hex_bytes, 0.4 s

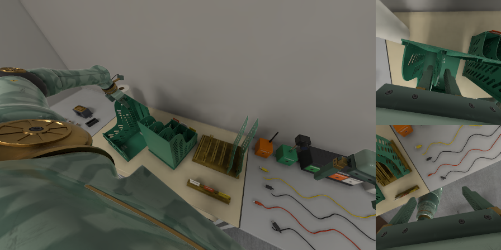R 415 354 94, 0 100 0, 81 0 -59, 110. L -374 477 593, 15 97 21, 79 1 -62, 28. Base. Head 36 48. Camera 740, 0 74 67, 100 0 0

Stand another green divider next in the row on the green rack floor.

8008008008008008000009DA9893EA800800800BE5800800800800800
